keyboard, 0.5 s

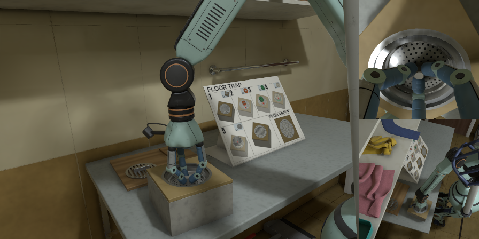R -1 285 526, 2 100 0, 72 -1 69, 8, tips 0 -12 146, 10 6 146, -11 6 146. Base. Camera 369, -2 25 97, 100 6 0

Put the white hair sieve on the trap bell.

> f1 z6 thumb 0 -18 8 index 21 11 13 middle -21 12 13
